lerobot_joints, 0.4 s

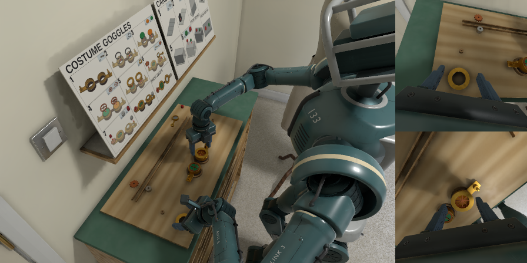R joints 65 19 -81 86 67 -89 -81, 466 -49 76, 0 0 -100, -55 -83 0, 67. L joints 56 68 -99 128 9 -55 -98, 410 243 62, 64 -9 -76, -14 -99 0, 75. Torso joints 443. Base. Camera 196 625 911, 27 -65 -71, -92 -39 0
{"right_j1.pos": 65.3, "right_j2.pos": 19.3, "right_j3.pos": -80.8, "right_j4.pos": 86.3, "right_j5.pos": 66.6, "right_j6.pos": -89.3, "right_j7.pos": -81.0, "right_grip.pos": 61, "left_j1.pos": 56.5, "left_j2.pos": 68.2, "left_j3.pos": -98.7, "left_j4.pos": 128.3, "left_j5.pos": 9.5, "left_j6.pos": -54.7, "left_j7.pos": -97.6, "left_grip.pos": 69, "t1.pos": 443.2, "forward.pos": 0.0, "left.pos": 0.0, "turn_left.pos": 0.0}

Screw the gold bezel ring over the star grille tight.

{"right_j1.pos": 63.2, "right_j2.pos": 18.5, "right_j3.pos": -81.5, "right_j4.pos": 83.9, "right_j5.pos": 64.9, "right_j6.pos": -87.2, "right_j7.pos": -85.1, "right_grip.pos": 61, "left_j1.pos": 56.5, "left_j2.pos": 68.3, "left_j3.pos": -98.7, "left_j4.pos": 128.3, "left_j5.pos": 9.5, "left_j6.pos": -54.7, "left_j7.pos": -97.7, "left_grip.pos": 69, "t1.pos": 443.0, "forward.pos": -0.1, "left.pos": 0.0, "turn_left.pos": 0.0}
